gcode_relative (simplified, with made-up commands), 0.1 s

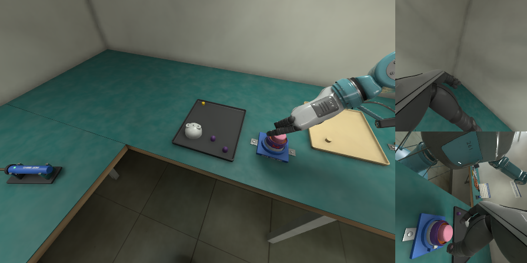R 530 -189 86, 40 26 -88, -52 85 1, 36, tips 15 12 125, 15 82 125, 6 44 68. L 530 152 432, 69 -45 -56, -57 -82 -4, 96, tips 15 12 123, 21 -106 124, 4 -106 125. Base. Camera 215 8 407, 66 7 -75, 10 -99 0

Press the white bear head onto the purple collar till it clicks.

T1 G91 G1 X1.9 Y17.9 Z1.7 A-0.9 B0.8 C1.6 S45.2
T1 M100 (middle) 0.0 -0.5 2.7
